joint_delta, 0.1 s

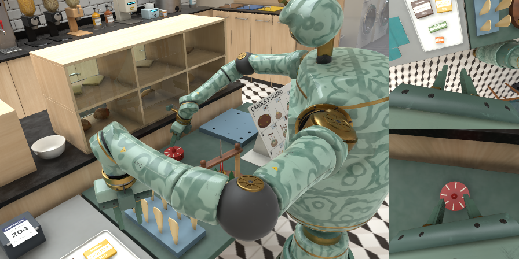R joints 88 38 -116 70 -121 49 -138, 624 -322 88, 41 -6 -91, -14 -99 0, 44. L joints 118 70 -107 98 134 -107 7, 461 405 322, 5 -7 -100, -82 -58 0, 30. Torso joints 370. Base. Camera 129 901 853, 27 -84 -48, -96 -27 -7

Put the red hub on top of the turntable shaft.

R481488504477498483505500 L500500500500500500499500 B500500500
